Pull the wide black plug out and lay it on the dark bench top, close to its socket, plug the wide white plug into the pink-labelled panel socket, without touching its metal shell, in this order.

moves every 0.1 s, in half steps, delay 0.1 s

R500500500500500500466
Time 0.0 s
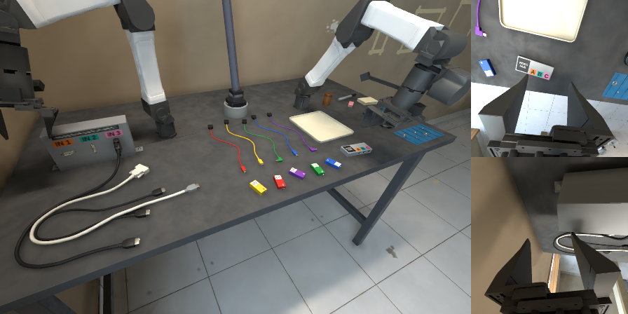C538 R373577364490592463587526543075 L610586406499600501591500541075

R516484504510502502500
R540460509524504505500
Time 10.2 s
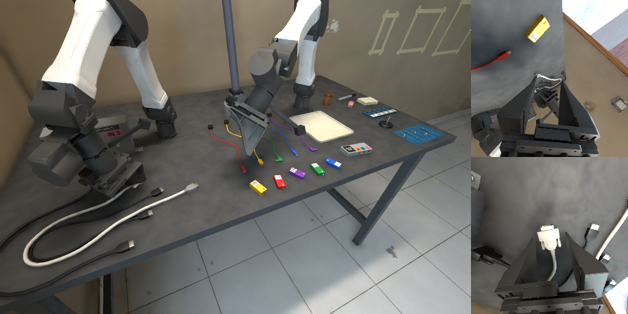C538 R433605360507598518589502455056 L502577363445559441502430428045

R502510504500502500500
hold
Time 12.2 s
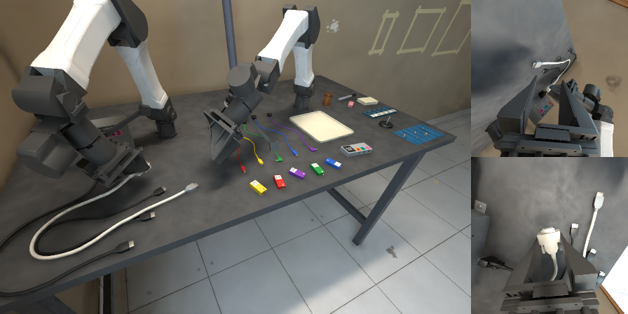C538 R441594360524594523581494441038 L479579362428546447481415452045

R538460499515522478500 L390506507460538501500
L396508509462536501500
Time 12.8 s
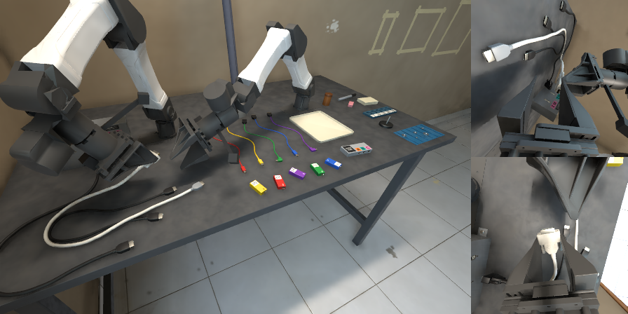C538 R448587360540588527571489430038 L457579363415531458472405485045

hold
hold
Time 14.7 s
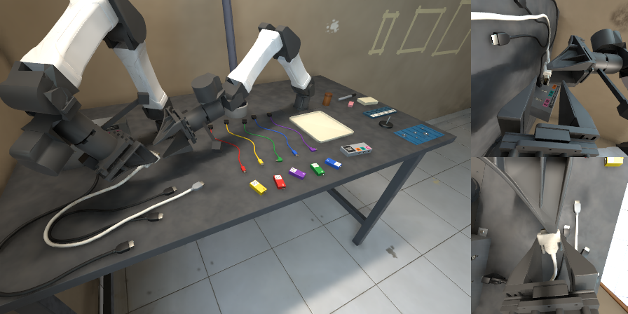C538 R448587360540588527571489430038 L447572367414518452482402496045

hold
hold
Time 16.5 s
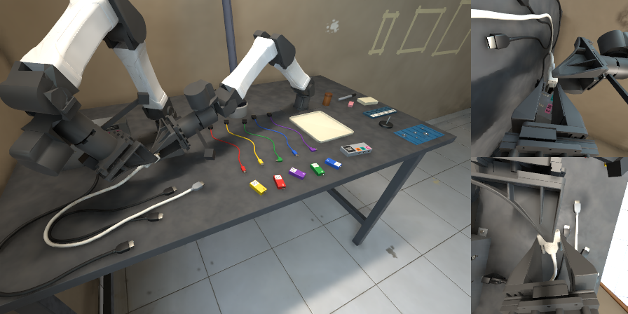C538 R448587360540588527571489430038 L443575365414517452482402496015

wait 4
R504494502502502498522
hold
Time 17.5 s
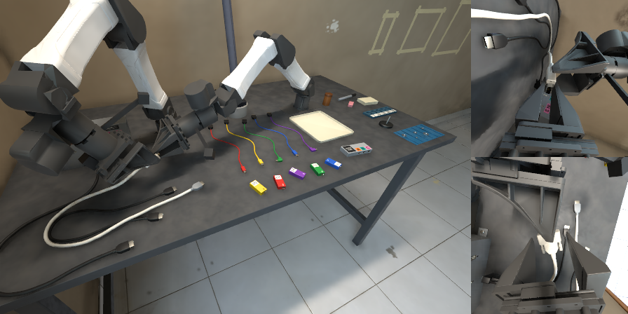C538 R448587360540588527571489430060 L443575365414517452482402496014

R496498496490530492500 L498498500569486540500
R494500496488536490500 L496490500584482550500
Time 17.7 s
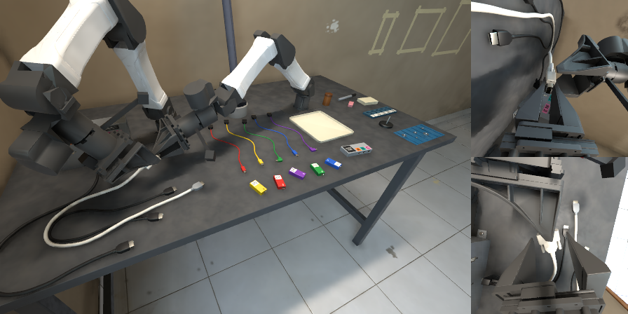C538 R448587359542587525568488428060 L443576365415519452487402485014

R494500494486538490500 L492482504586482551500
R492502492486538490500 L494474502586480553500
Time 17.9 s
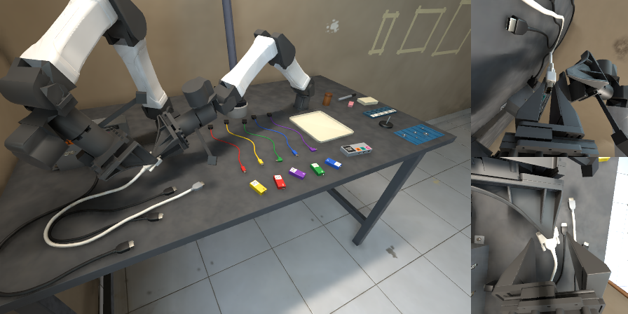C538 R447587359546587517560483422060 L443577365415520452501408461014

R492500492486538492481 L498474498586480553500
R492500492486536492500 L500478496588480553500
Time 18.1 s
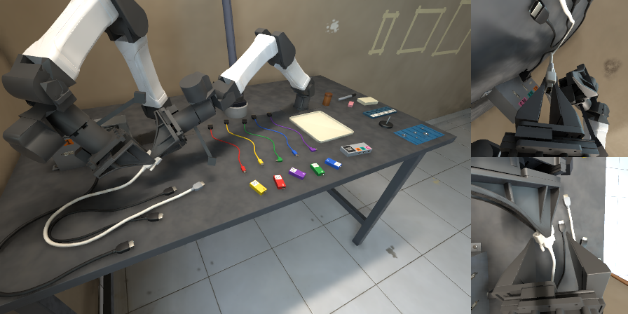C538 R446587358551586506548477415060 L442577366415520452520428434014

R492500494490530492500 L500480496571484546500
R496500492492518494500 L496486500543492529500
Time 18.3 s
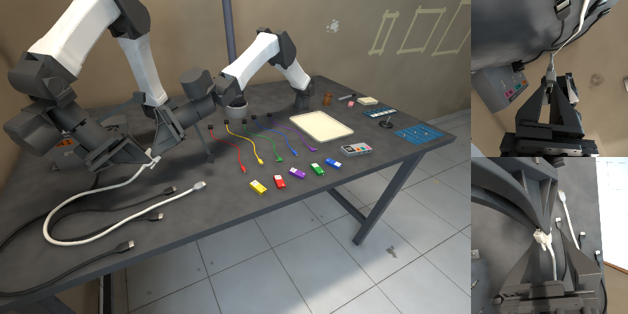C538 R446587358553585497538473411041 L443575365415519451535451420014

R498500496
hold
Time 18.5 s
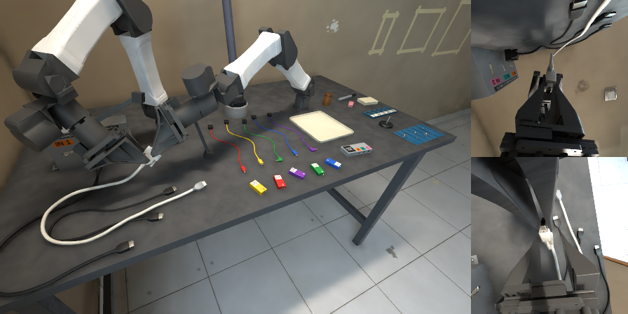C538 R445587357554584493534471410041 L442574365414518451540463416014

hold
hold
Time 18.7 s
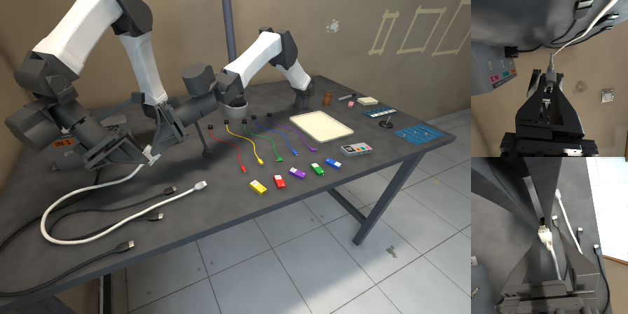C538 R445587357554584493533471410041 L442574365414518451540464416014

R504502500494504498493
R506504502492506498500
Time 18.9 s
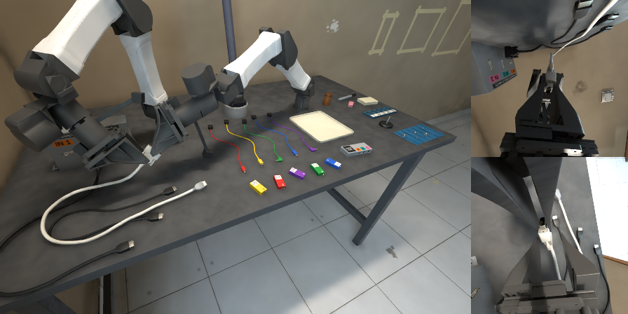C538 R445588357554584492533470410034 L442574365414517451541464416014

R506504504492504498500
hold
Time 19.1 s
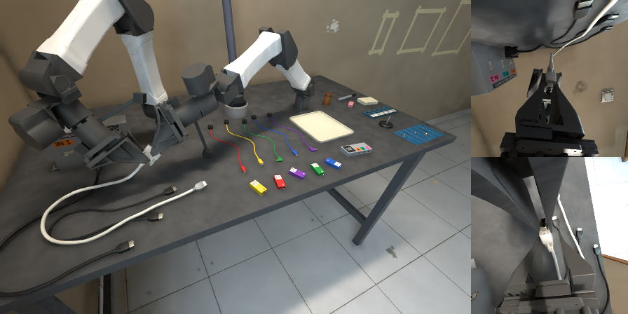C538 R446588358554583490532468411034 L442574365414517451541464416014

hold
hold
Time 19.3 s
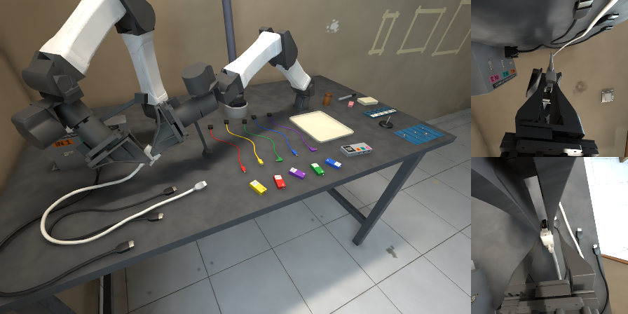C538 R446588358554583489532467411034 L442574365414517451541464416014

R502498500500502500466
hold
hold
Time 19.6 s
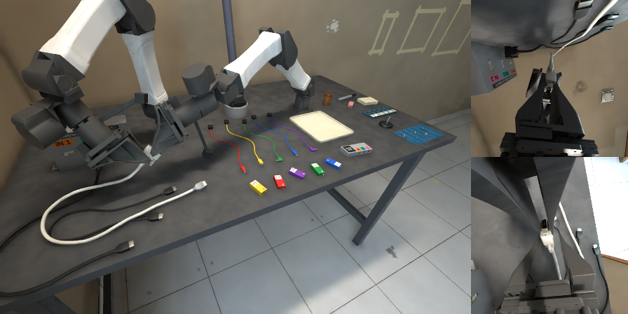C538 R446588358554583489532468411017 L442573365414517451541464416014

hold
R500500498
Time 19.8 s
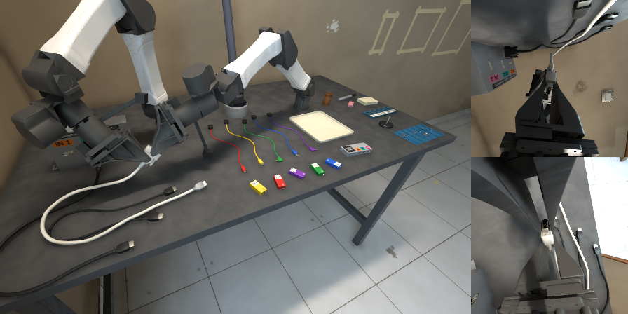C538 R446588358554583489532468411014 L442573365414517451540464416014

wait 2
L498506500504500500527
hold
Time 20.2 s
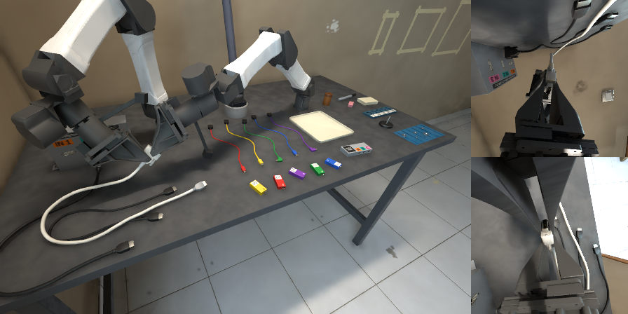C538 R446588358554583489531468411014 L442573365414517451540464416014

hold
hold
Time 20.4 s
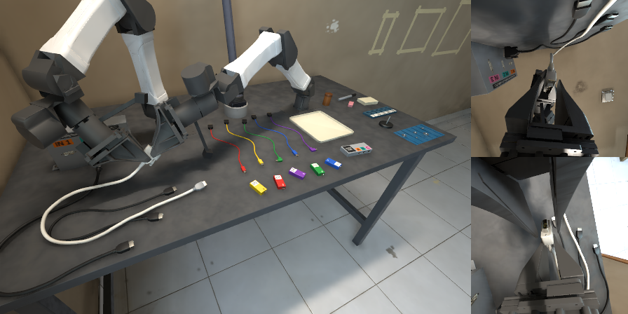C538 R446588358554583489531468411014 L442574365415518451540464416041

L518500511
L555494532
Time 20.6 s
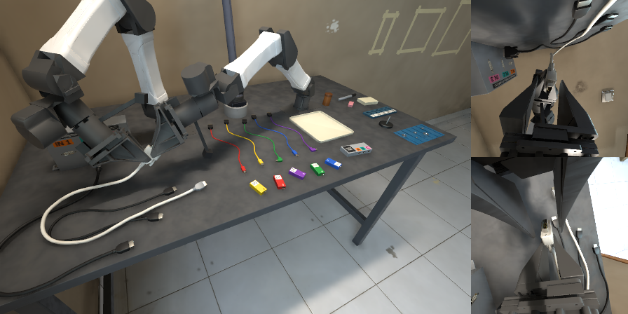C538 R446588358554584489532468411014 L442573365414518451540464416041

R494498504494490502500 L568490550504500500534
R480498511488472512500 L550488553502500502500
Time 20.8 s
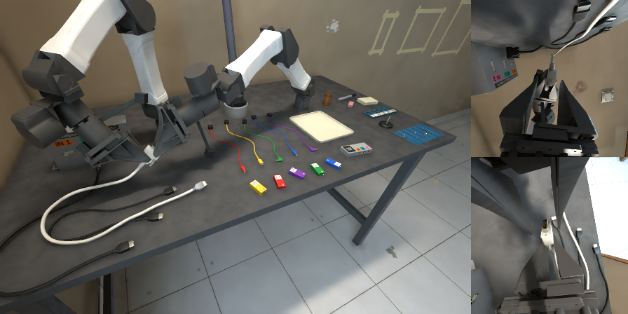C538 R446588358554584489532468411014 L445574367415518452540464416041

R468498517483454521500 L519486539
R461498519479446525500
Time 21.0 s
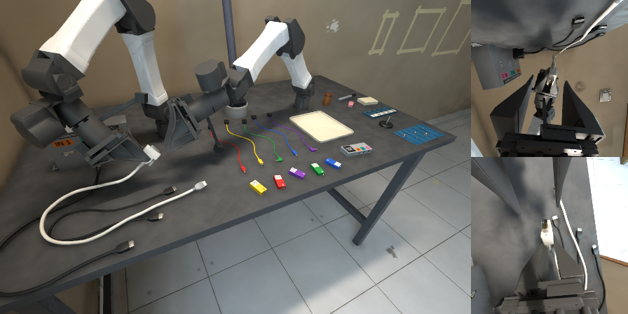C538 R444588359551585490542465416014 L451573373414519452540465415075

R459498523479444527500
R459500525479442527500
